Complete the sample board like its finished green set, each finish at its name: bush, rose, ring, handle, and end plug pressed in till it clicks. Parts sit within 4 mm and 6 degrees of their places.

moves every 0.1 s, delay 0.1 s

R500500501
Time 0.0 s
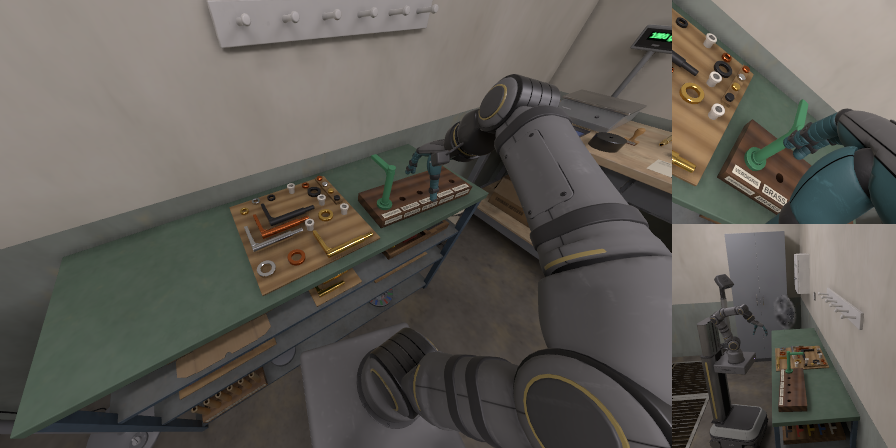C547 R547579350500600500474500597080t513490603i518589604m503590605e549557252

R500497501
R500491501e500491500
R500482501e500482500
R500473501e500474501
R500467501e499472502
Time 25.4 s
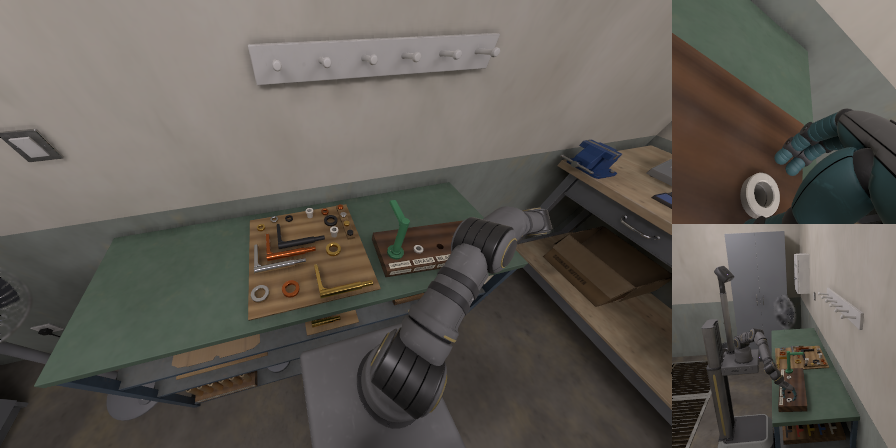C548 R635659379502600500520499598048t512509604i518569605m503570606e568588315

R466463503500493500500
R454465504500490500500
R445466505500488500500
R442467505499487500500
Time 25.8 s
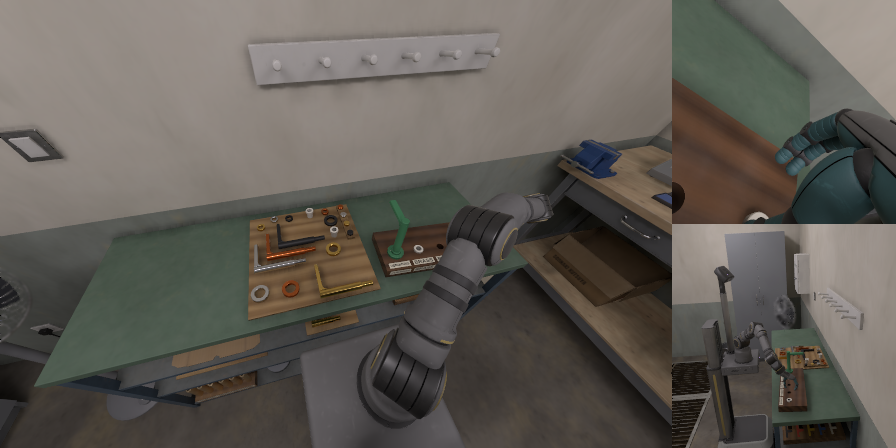C548 R624647380503600501512499599049t512508604i518570605m503570606e561578313

R441468506499487501500
R441468505499487501500
R441468505499487501500
R440468505499487501500
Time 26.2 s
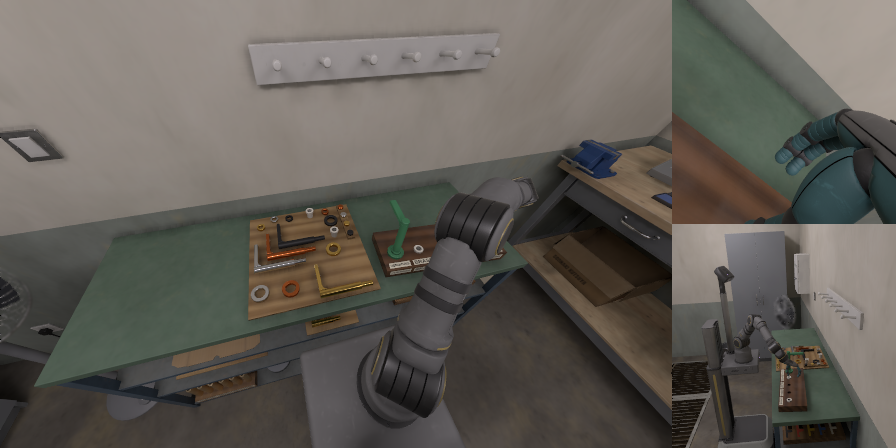C548 R604636382502600501497499600049t512508604i518570605m503570606e551568308

R440468506499487501500
R441468506500487501500
R441469506500487501500
R440470505500487501500
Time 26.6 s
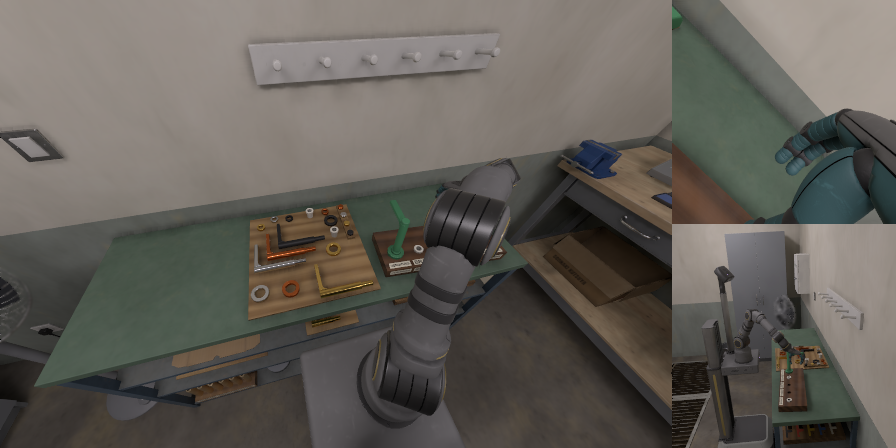C547 R585626384502600501482499598049t512508604i518570605m503570606e543561302

R438474506499487500500
R437479506499487500500
R435486506499487501500
R435492506500487501500
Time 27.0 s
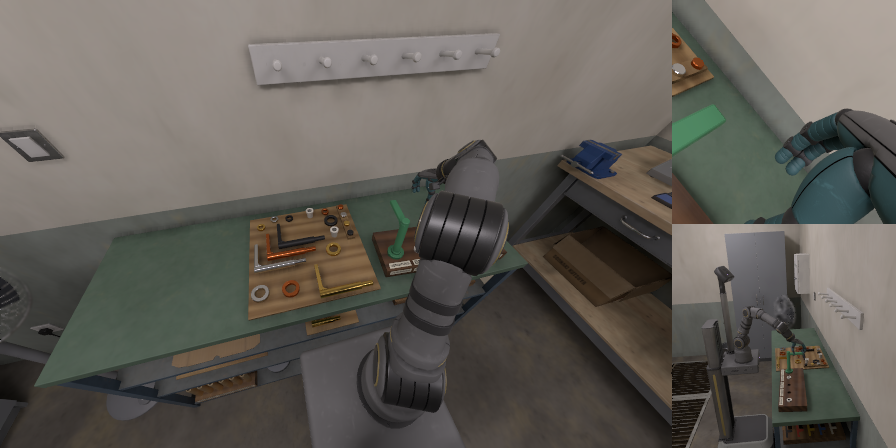C547 R564617386502600501468500595049t512508604i518570605m503570606e537557296

R435500506500487501500
R435508506500487501500
R437518506499487500500
R440527506499487500500
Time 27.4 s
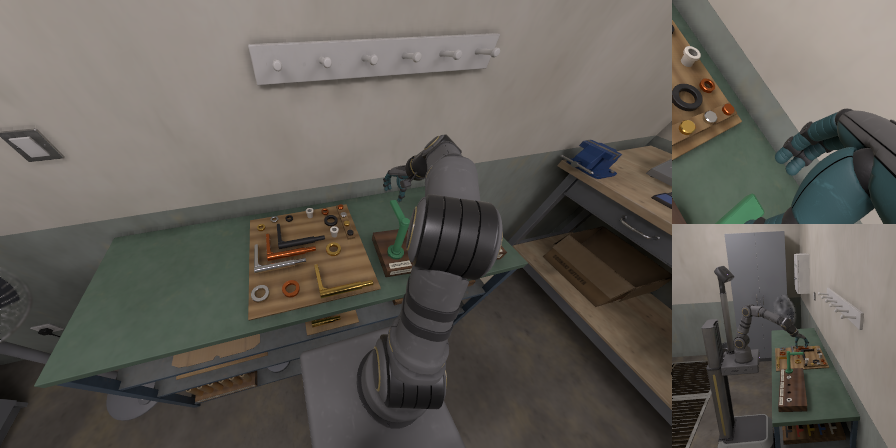C547 R543618388501600501454500589049t512508604i518570605m503570606e533555293

R443534505500487500500
R446538505500487501500
R448541505500487501500e488509518
R449542505500488501500
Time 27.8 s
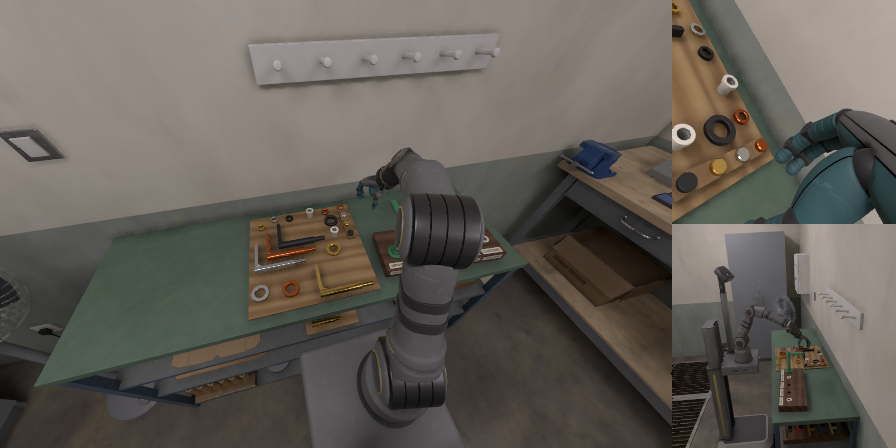C547 R523629390501600500441500581049t512508604i518570605m503570606e530557296

R449543505500488501500
R450543504500488500500
R455543504500488500500
R462541503500490500500
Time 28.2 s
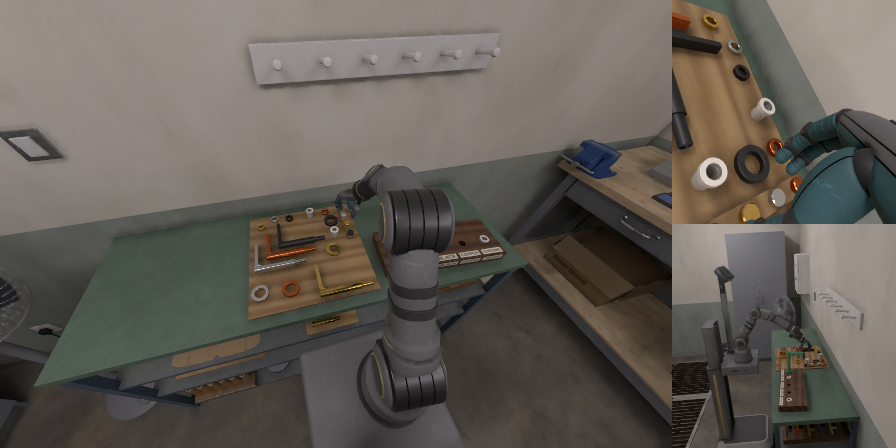C548 R507643392501600500431500572049t512508604i518570605m503570606e526561304

R474536502500493501500
R486530501
R494519501
hold
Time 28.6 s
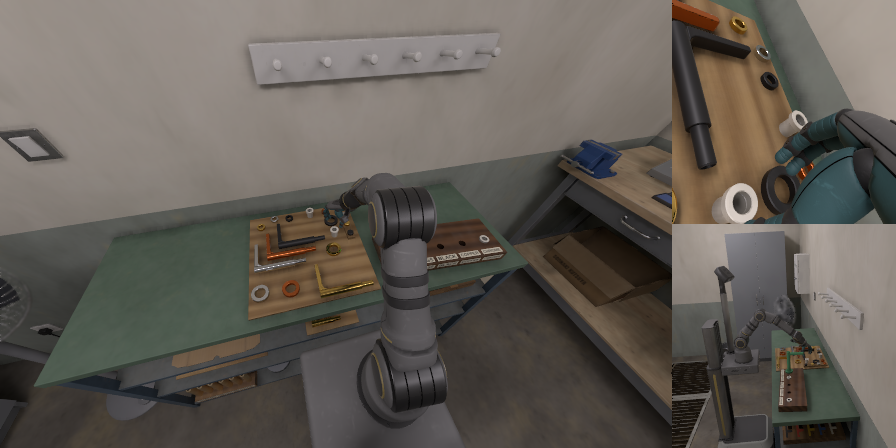C548 R498655392500600500425500566049t512508604i518570605m503570606e524566311

hold
R501500500
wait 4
R501500500
hold
hold
hold
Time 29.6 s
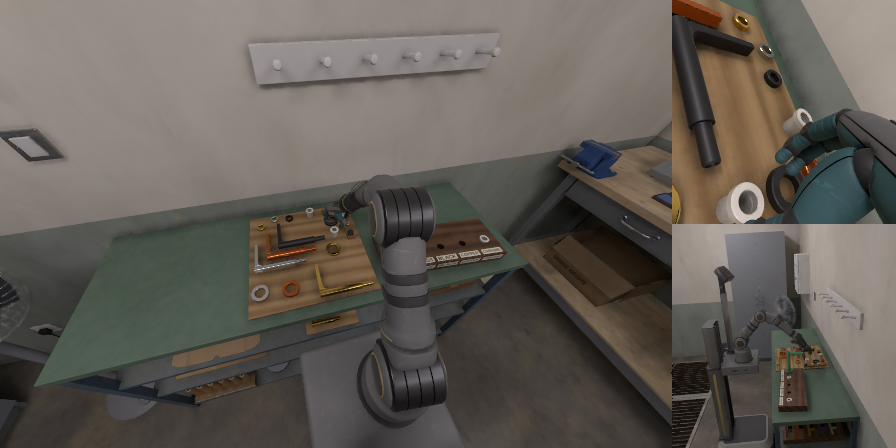C548 R498656392500600500425500566049t512508604i518570605m503570606e524567312

R501508500t501503500i500497500m500497500
R501516500t501505500i500495500m500494500
R501521500t500505500i500495500
R501521500t500505500i500495500m500494499
R501516500t500504500i500495500m500494499
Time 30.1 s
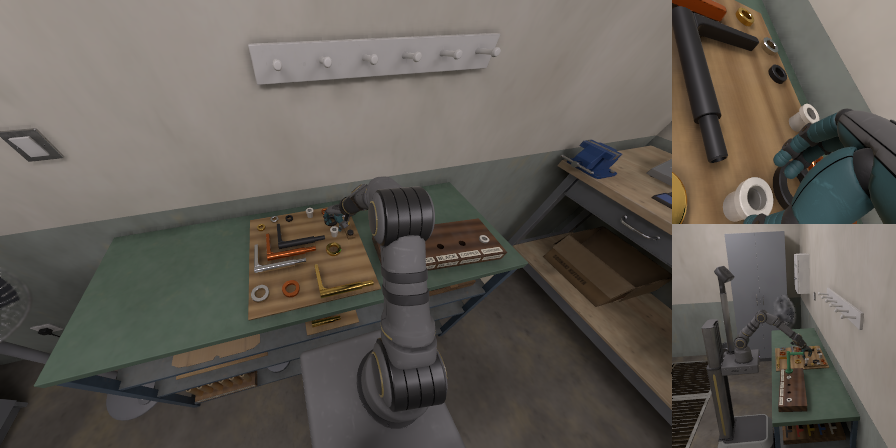C548 R498660392500600500425500566041t513512604i518566605m503565606e525568314

R501512500t500504500i500495500m500495500
Rt500504500i500495500m500495500
Rt500504500i500496500m500496500
Rt500504500i500496500m500495500
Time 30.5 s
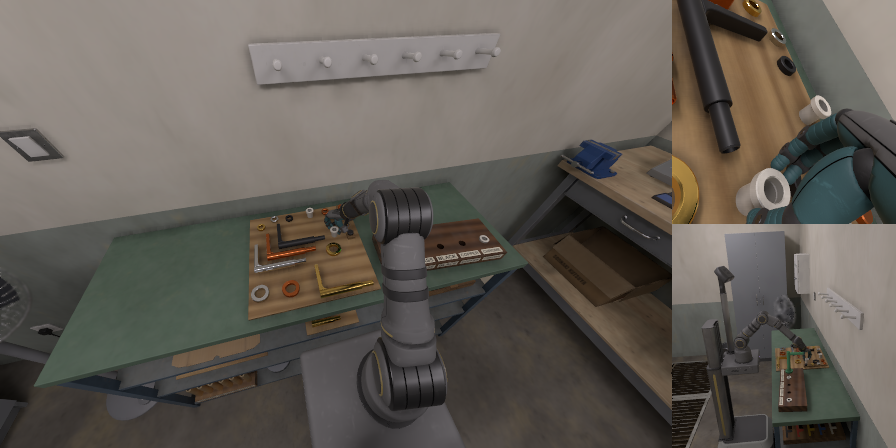C548 R498665392500600500425500566030t513516604i518560605m503559605e526570316

Rt500499500i500495500m500498500
Rt500505499i500497499
Rt501512497i500494498m500498498
Rt501519495i500492497m500496498
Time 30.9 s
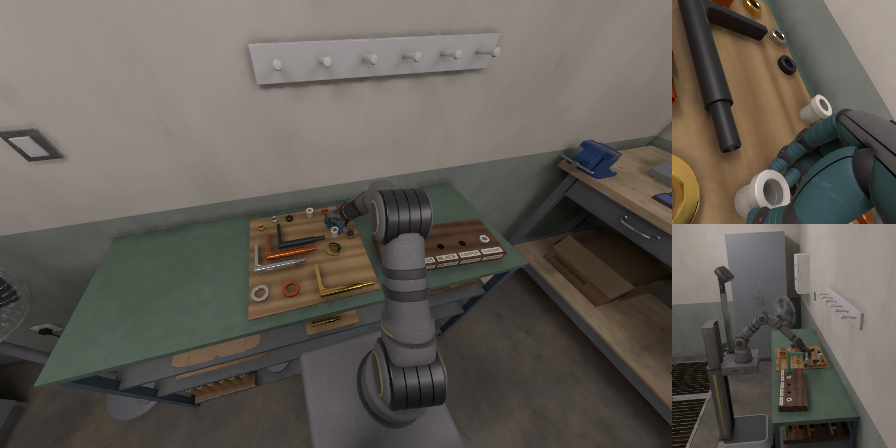C548 R498665392500600500425500566028t513516605i518557605m503557605e526570316

R500498500t501517496
R501488500i499490498m500495499
R503475500500501500500
R511460499500505500500
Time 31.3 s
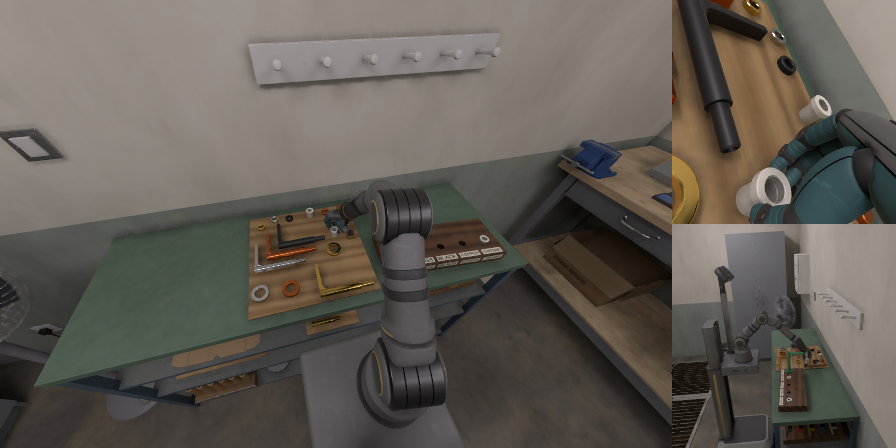C548 R498664392500600500425500566025t513520604i518558605m503557605e526570315

R520449497500509500500i500489497m501494498
R531444495500514500500
R538444494500517500500
R543445493500519500500
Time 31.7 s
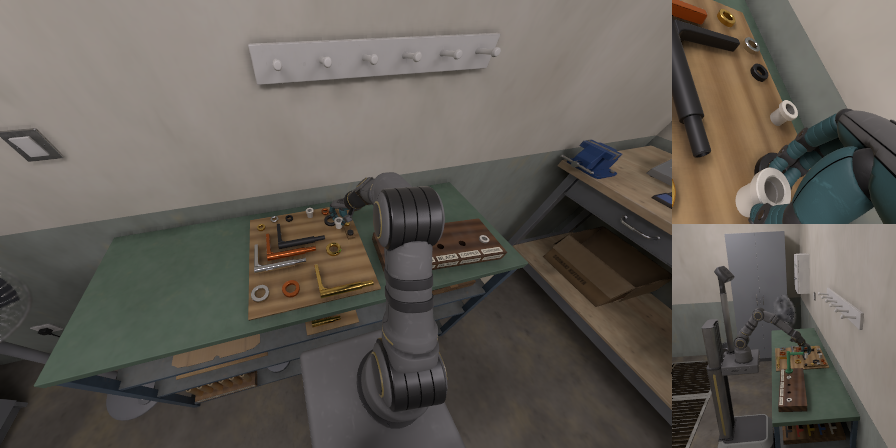C548 R504649392500600500431500573025t513520604i518557605m504557605e526563307

R545446493500520500500
R546446493499520500500
R547447493499520500500
R550450494499521500500
